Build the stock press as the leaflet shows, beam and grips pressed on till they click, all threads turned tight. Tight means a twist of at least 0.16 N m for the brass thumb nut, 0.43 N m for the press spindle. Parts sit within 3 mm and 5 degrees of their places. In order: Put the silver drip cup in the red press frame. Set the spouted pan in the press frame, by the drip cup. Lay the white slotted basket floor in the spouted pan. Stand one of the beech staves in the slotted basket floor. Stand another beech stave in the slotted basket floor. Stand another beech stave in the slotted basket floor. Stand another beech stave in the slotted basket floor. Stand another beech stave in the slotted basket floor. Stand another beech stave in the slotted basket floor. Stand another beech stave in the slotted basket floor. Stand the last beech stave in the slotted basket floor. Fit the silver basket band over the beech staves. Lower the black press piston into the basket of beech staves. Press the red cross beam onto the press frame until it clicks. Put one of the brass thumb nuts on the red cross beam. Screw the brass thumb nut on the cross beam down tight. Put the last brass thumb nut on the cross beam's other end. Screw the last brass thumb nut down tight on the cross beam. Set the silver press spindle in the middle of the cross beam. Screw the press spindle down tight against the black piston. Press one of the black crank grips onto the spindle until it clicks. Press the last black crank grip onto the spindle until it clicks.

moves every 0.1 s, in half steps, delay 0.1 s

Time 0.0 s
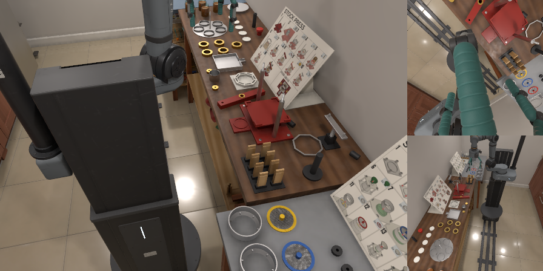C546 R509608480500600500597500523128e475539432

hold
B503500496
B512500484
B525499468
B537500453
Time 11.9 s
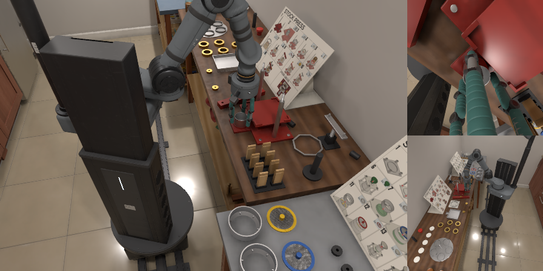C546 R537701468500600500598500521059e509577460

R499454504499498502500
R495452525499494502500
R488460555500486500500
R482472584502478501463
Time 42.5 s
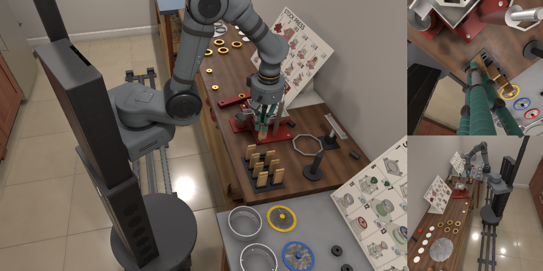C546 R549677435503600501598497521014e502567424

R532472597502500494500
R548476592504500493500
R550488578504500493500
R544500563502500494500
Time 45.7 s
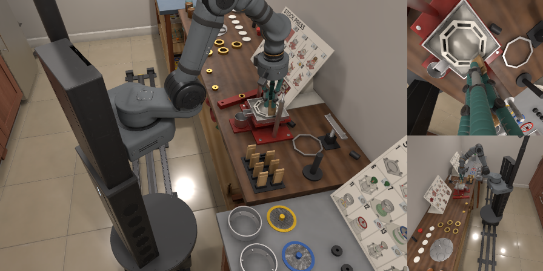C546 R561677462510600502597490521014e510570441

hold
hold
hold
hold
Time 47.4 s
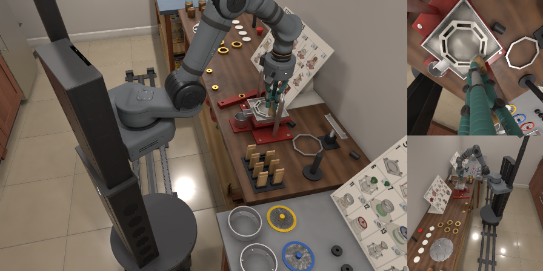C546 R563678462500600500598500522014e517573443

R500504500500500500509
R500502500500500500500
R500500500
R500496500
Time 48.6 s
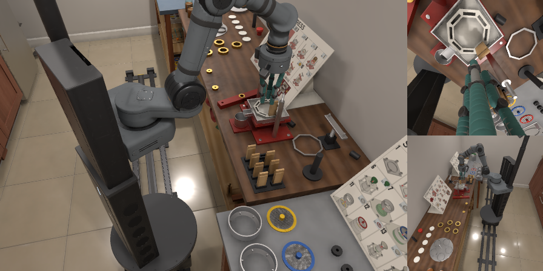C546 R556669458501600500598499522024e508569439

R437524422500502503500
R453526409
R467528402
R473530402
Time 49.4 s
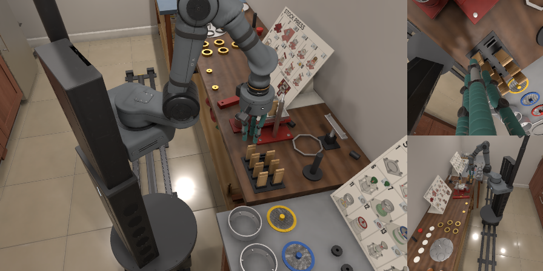C546 R539682422500600501598500521026e497566419

R498516496
hold
hold
hold
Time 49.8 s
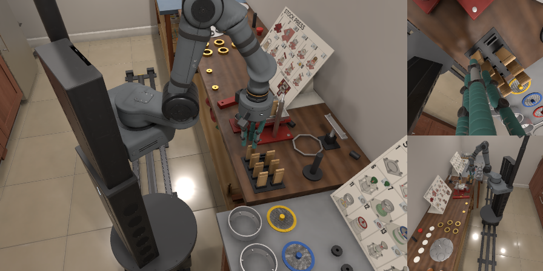C546 R539685421500600500598500521026e500567419

R500508500
R500518500
R500530500
R502538501
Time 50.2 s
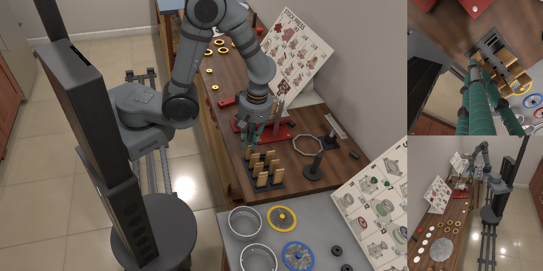C546 R539688421500600500598500521026e502567419

R502534501
R502522501
R500510500
R498502499500500500474
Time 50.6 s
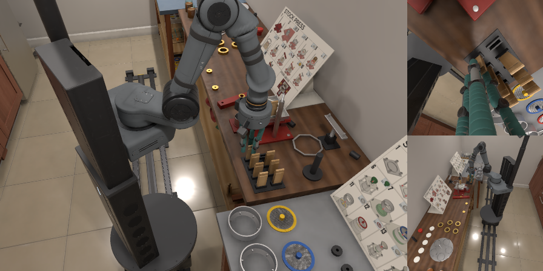C546 R539694421500600500598500521026e508569419

hold
R501498498
hold
hold
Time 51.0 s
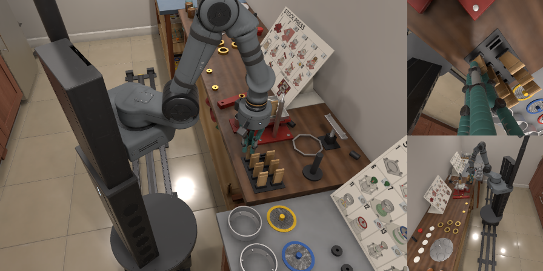C546 R539694421500600500598500521015e509570419

hold
hold
hold
R500498500
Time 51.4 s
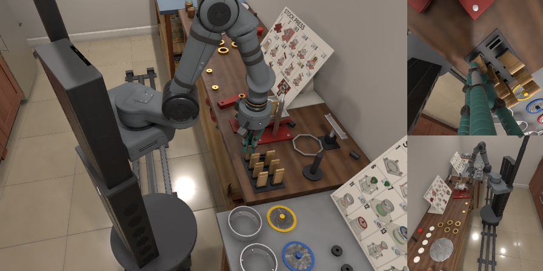C546 R539694421500600500598500521014e509570419

R500488500
R500474503
R504462514498506499500
R508452528498512499500
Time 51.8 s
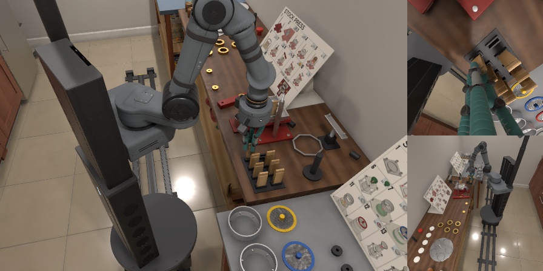C546 R539690421500600500598500520014e506569419

R513446547498522499500
R517444564498532496500
R522446573498536496500
R523450576498536496500
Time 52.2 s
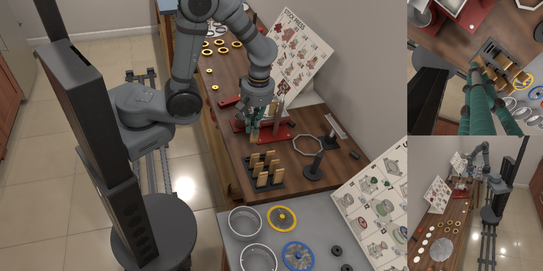C546 R542678432503600498600497502014e497566425

R523454576498536496500
R523456576499538494500
R521460575501538496500
R522468573501536496500
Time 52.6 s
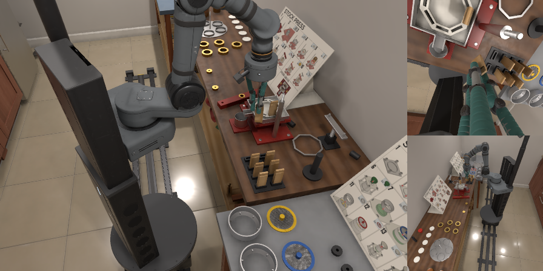C546 R547668449505600496596494474014e494566433

R525482573499534494500
R525500567501534493500
R522526552501528496500
R517544533501518496500
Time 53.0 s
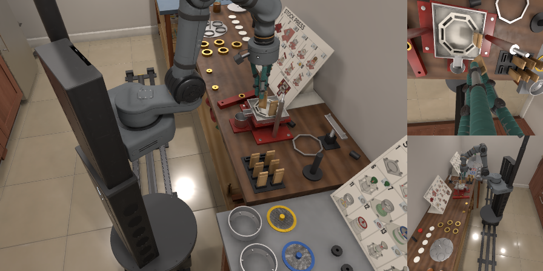C546 R552666464508600494586491451014e498566443

R513544516
R505534504501502498500
hold
R500504497
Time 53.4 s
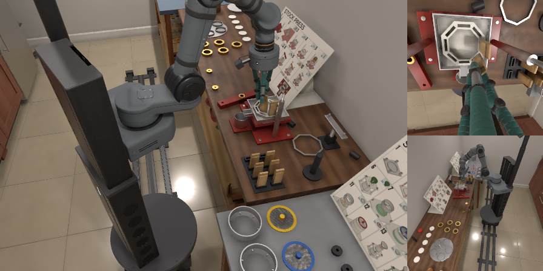C546 R554674467508599494583490446014e504568449

hold
hold
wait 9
R500504500
R501508498500500497500
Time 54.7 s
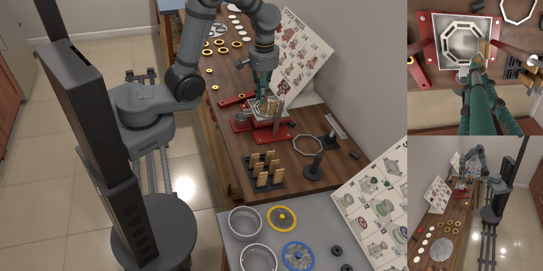C546 R554674466508599494583490446014e504568449

R501508498
R500506500
hold
R500504500
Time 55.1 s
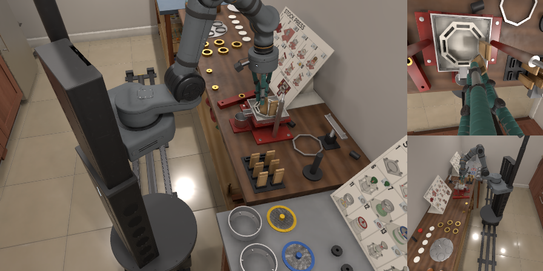C546 R554676466510599494583489446014e504568449

R499502502
hold
R499500502
R499502502
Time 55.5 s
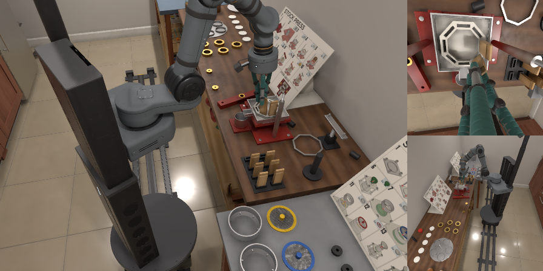C546 R554676466510599494583489446014e504568449

R500504500500500503500
R501506498502500504500
R501504498503500503500
hold
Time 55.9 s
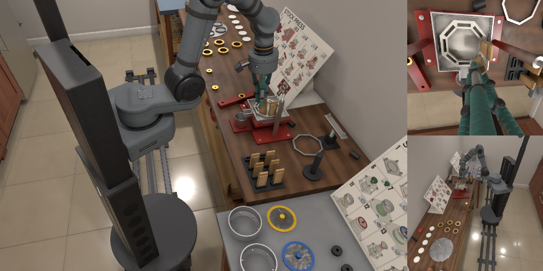C546 R554677466508600494583490446014e505568449

hold
hold
hold
hold
hold
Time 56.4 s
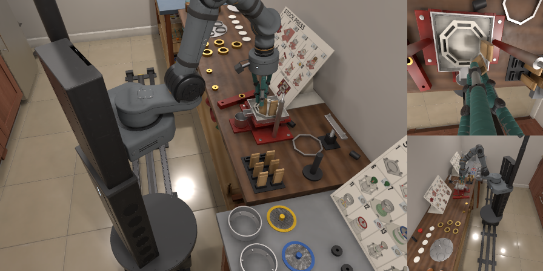C546 R554677466508600495583491446014e506568449

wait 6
R504502498503500505500
R507504495505500509500
R507506495507500511500
R505506497506500508500
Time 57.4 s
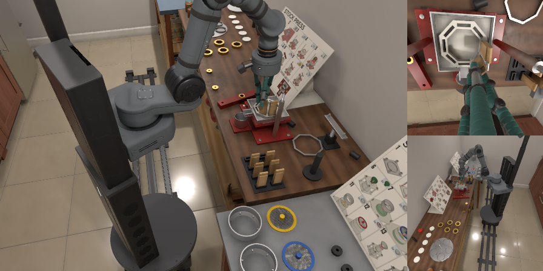C546 R555678466503600498584496446014e508569448

R501504498
R500504500500500500510
R500504500500500500509
hold
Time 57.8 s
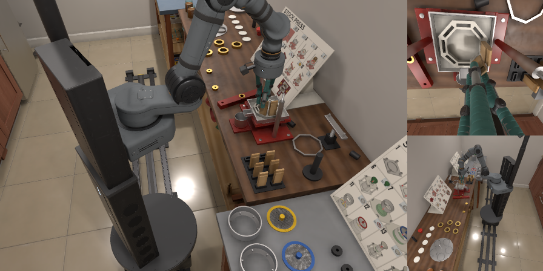C546 R555679466500600500584500445018e511570447

hold
R500498500
R500488500
R500474500
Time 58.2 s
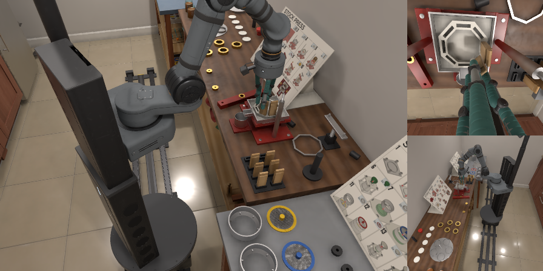C546 R555678465500600500584500445023e511570447

R500458497
R499448492500498500500
R499456470500488500500
R499470448500476500503
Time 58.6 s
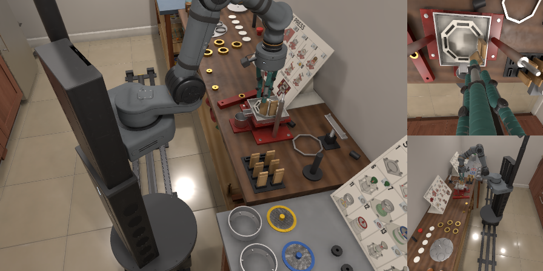C546 R555669464501600500585500447023e507569445

R499490429499468502500
R497506419499466502500
R498518418499464502500
R499522416500464500500
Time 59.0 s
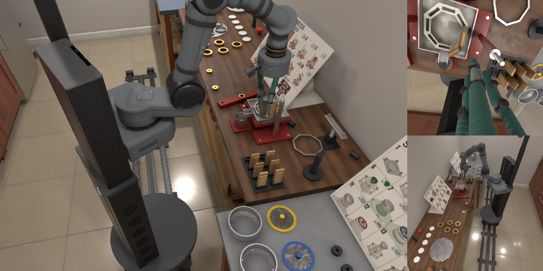C546 R555668449500600500595500468026e504567436

R499526416500464500500
R498528418500464500500
R498532418497464500500
R498534418497464500500
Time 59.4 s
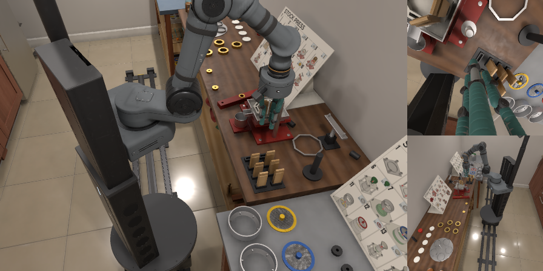C546 R554674431500600501600500495026e505568427

R499538423500466500500
R500540435500470500500
R499536457498480499500
R500526482498492499500
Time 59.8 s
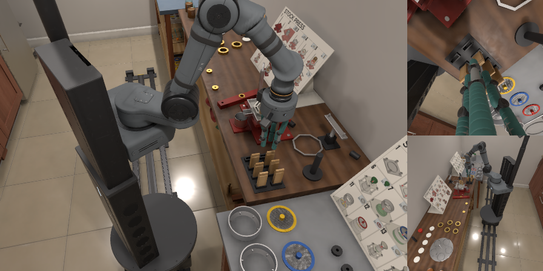C546 R554682415500600500598500519026e509570417

R498514496
hold
R500500500500500500500
hold
hold
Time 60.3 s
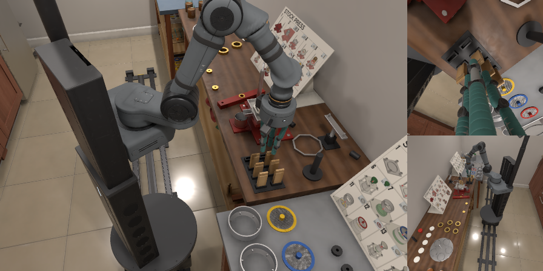C546 R554685414500600500598500521026e511571416

R500508500
R502516501
R502530501
R500540500
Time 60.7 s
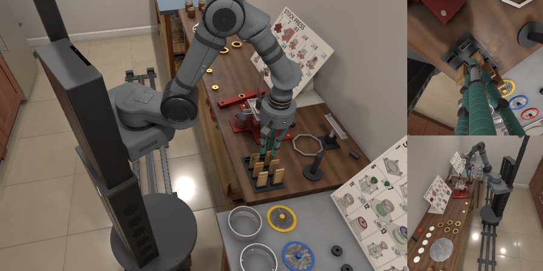C546 R554687414500600500598500521026e512571416

R500534500
R502522501
R500512500
R500504500500500500474
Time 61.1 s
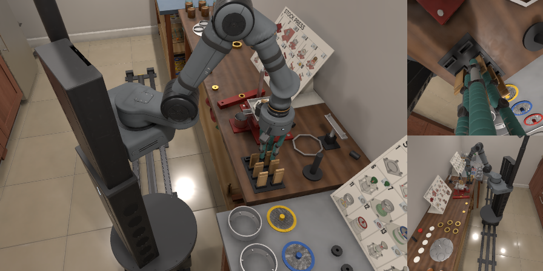C546 R554694414500600500598500521026e518574416

R500498500
hold
R500498500
hold
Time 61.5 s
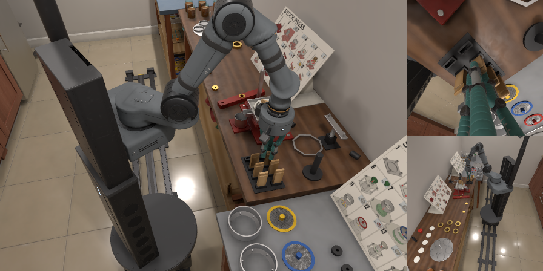C546 R554694414500600500598500521015e518574416

hold
hold
hold
R500498500
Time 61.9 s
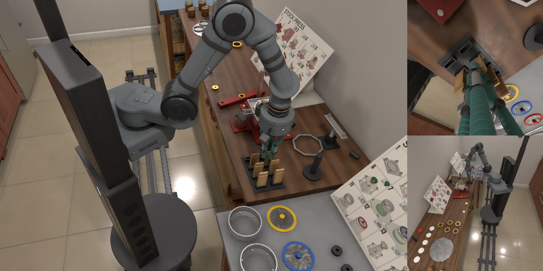C546 R554694414500600500598500521014e518574416

R500486500
R499474502
R490464512500508500500
R478458523497518500500
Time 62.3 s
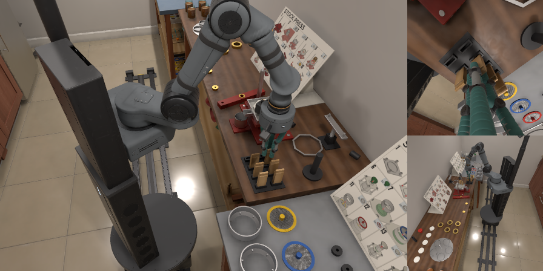C546 R554690415500600500598500520014e515573416

R465458539497528500500
R458462548497536500500
R455468551497538500500
R455472551499538502500
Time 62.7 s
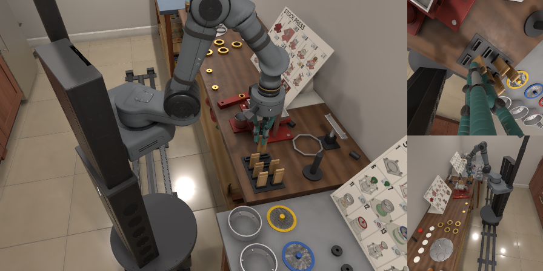C546 R546681423501600498600499497014e504568422

R454474553500538500500
R454474553498540499500
R455474551497540500500e448494519
R456476552499538502500
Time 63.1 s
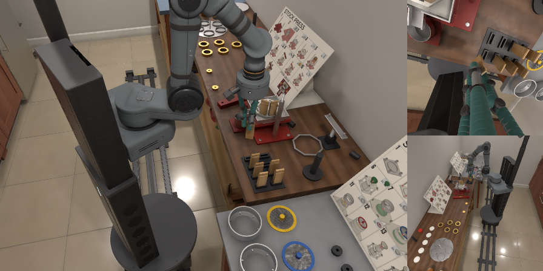C546 R536675434502600496595497469014e491565428

R462476552500538500500
R466476553498540499500
R472476552498540499500
R479476553498538499500
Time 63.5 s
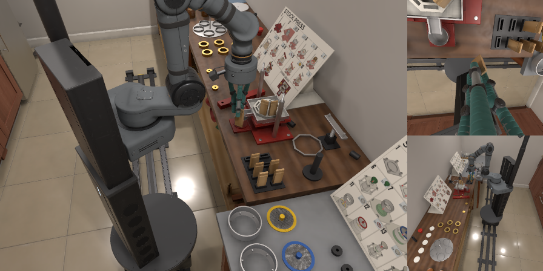C546 R528670445501600494582496443014e481565432

R488476552498538499500
R498476553498538499500
R512476554498538496500
R528478557498538496500
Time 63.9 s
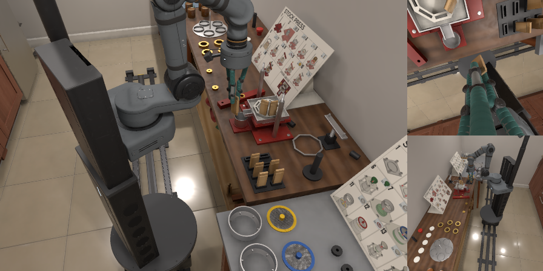C546 R527664457501600492562493422014e478565438

R552478556498538496500
R573482556498538496500
R586498553499536494500
R584520546499532494500
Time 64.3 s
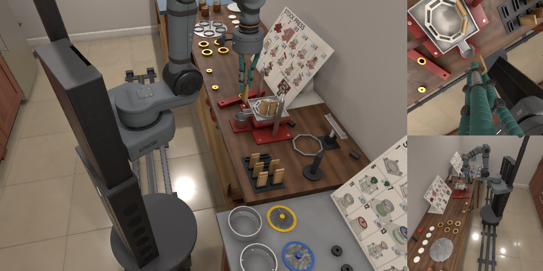C546 R539660469501599490537490408014e488565449

R565546531499524494500
R543564515501516496500
R520558504
R506540499503502497500
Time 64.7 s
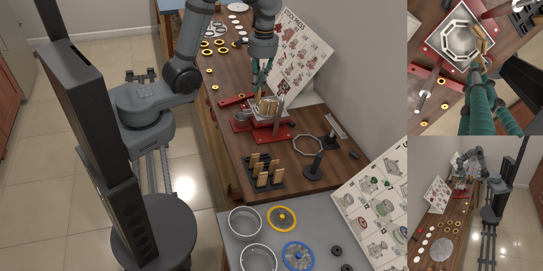C546 R551671475501599489521489403014e504569459

R500518497
hold
R500500500
hold
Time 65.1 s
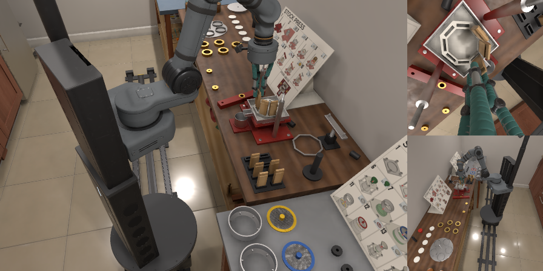C546 R551674475502599490520490403014e506570459

hold
R500500500
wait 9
R501502498
R503506500
R501508498498500499500
R501508498
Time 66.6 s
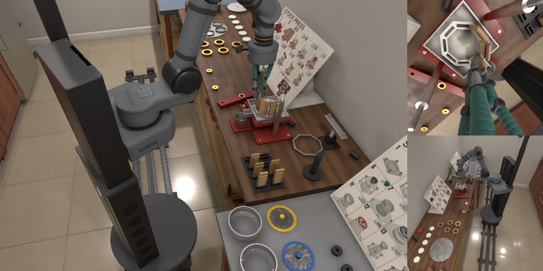C546 R552675475502599490521490403014e506570460

R500506500
hold
hold
R499500502
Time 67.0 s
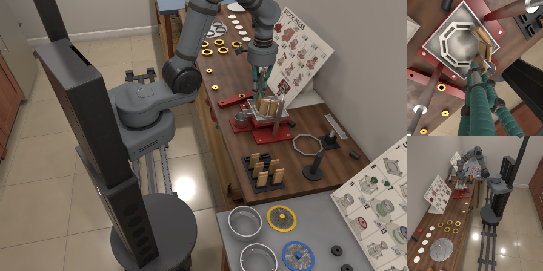C546 R552676475502599489521489403014e507570460

R499502504
hold
R500504500503500500500
R500504497504500501500
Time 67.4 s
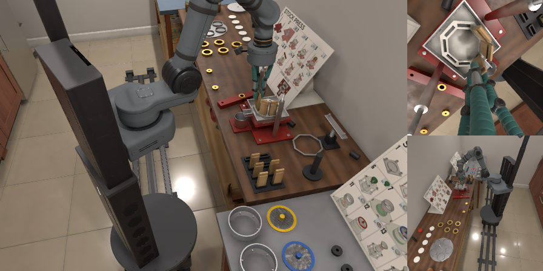C546 R552676475503599489521489403014e507570461

R500504497
R501502498502500501500
hold
hold
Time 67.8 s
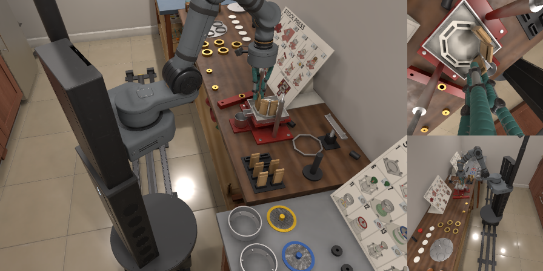C546 R552677475502600491521491403014e507570459

hold
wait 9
R500502497504500501500
R501504493512500502500
R502504491512500502500
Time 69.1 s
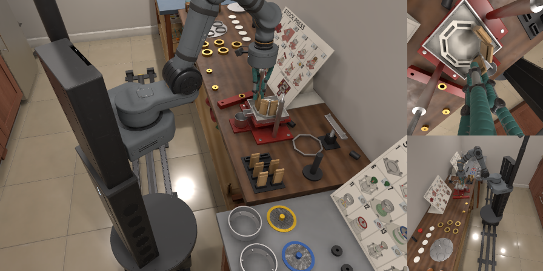C546 R552677475501600493521493402014e507570459

R502504491509500502500
R501506496504500501500
R500506500503500500510
R500502500500500500509
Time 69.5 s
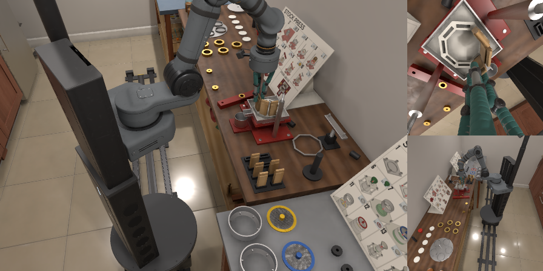C546 R552679473500600499521499402014e508570455

hold
hold
hold
R499488502
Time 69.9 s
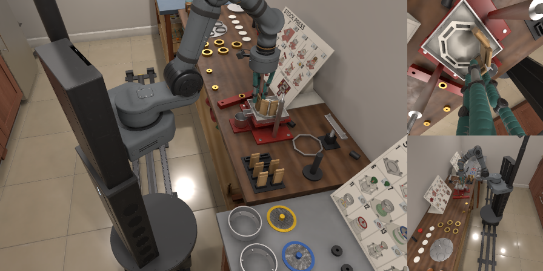C546 R552679473500600499521499402023e508570455

R500474500
R500458497500502500500
R499450492500506500500
R496456476500518500500
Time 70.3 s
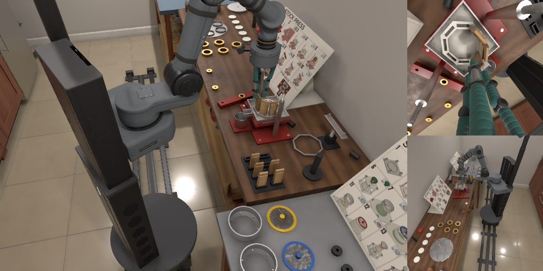C546 R552672473500600499520499402023e506569454

R495470459500528500503
R496486452502534501500
R495496449502538501500
R495504449499538502500
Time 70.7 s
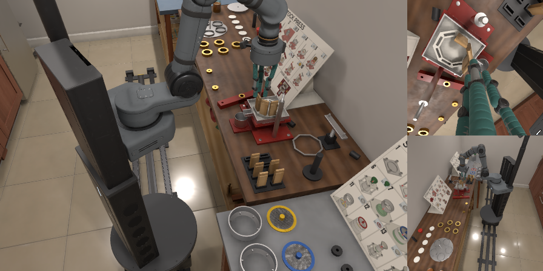C546 R551666464500600500499500400026e501567449

R494506451499538502500
R494508451500536500500
R495508449498536499500
R494510448500538500500
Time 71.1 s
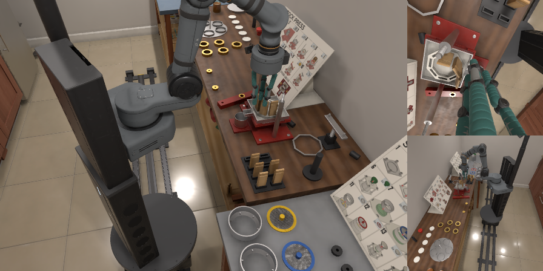C546 R550668454500600500471500404026e499566445

R494512451500538500500
R495514449499536502500
R494514451499536502500
R494514451498536499500
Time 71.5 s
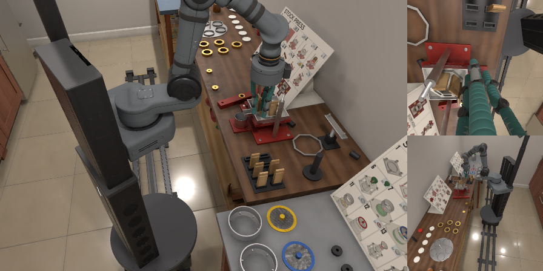C546 R549671443500600500445500416026e498566441

R494514451498536499500
R495514449500538500500
R495516449500538500500
R495518449500536500500
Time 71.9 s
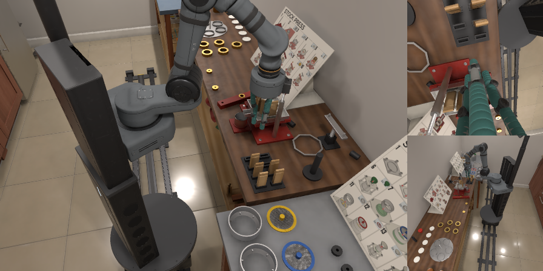C546 R548674432500600500424500435026e499566438

R494518451499536502500
R494518451499536502500
R494520451498536499500
R494524451498536499500
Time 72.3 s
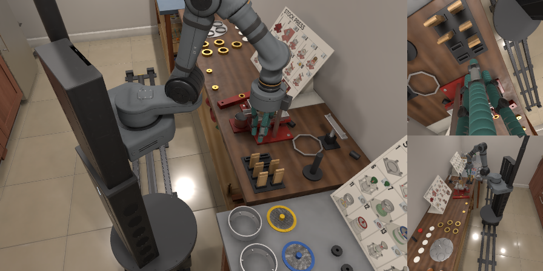C546 R546678421500600500409500458026e502567433

R494528454500536500500
R498528467500524500500
R498524483498512499500
R499514494
